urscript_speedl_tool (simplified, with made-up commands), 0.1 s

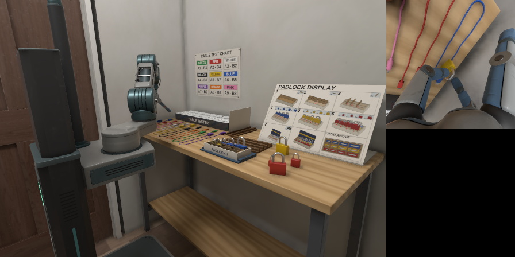R -293 263 1526, -13 96 27, -41 -30 86, 14, tips 0 -17 158, 124 0 138, 0 16 157, -124 0 138. Base. Camera 1146, -1 24 97, 100 4 0

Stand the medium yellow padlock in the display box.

speedl(in_tool([0.000, 0.000, 0.000, 0.00, 0.00, 0.00]), a=5)
rq_move(236)
set_thumb([0.000, 0.022, -0.001])
set_index([0.000, 0.000, 0.000])
set_middle([0.000, -0.023, 0.001])
set_ring([0.000, 0.000, 0.000])
set_base([0.000, 0.000, 0.00])
